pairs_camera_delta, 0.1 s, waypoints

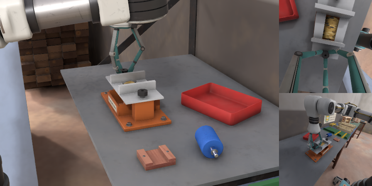R -51 -71 1231, 1 92 38, -100 1 1, 23, tips 0 -17 199, 15 10 199, -16 9 199. Camera 1297, -2 -92 -38

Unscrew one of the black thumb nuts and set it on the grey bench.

position x=+0 y=-4 z=-1 rotation rx=-0.8 ry=-48.2 rz=-19.9 grip=-14 thumb thumb_x=+0 thumb_y=+16 thumb_z=-6 index index_x=-21 index_y=-12 index_z=-9 middle middle_x=+21 middle_y=-14 middle_z=-9
